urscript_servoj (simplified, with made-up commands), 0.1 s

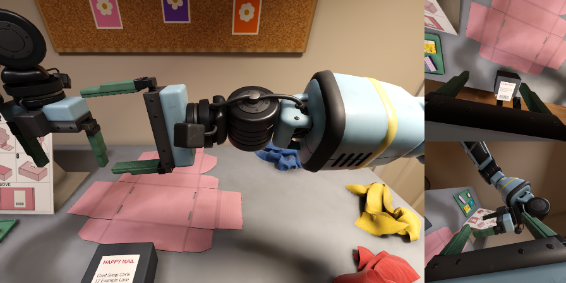R joints 136 23 -94 103 -10 11 29, 462 152 347, -1 99 -10, 10 10 99, 110. L joints 128 46 -69 95 98 -116 51, 515 276 258, 0 0 -100, 0 -100 0, 110. Torso joints 357. Base. Head 0 31. Camera 221 0 481, 85 0 -52, 0 -100 0
right: servoj([2.3660, 0.3944, -1.6400, 1.8018, -0.1741, 0.1976, 0.5057])
right: rq_move(0)
left: servoj([2.2306, 0.8068, -1.2048, 1.6561, 1.7086, -2.0162, 0.8975])
left: rq_move(0)
set_torso([0.357])
set_base([0.000, 0.000, 0.0000])
set_head([0.0000, 0.5498])

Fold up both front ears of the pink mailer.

right: servoj([2.3971, 0.3853, -1.6862, 1.8451, 0.0425, 0.0054, 0.7496])
set_base([0.000, 0.000, 0.0001])
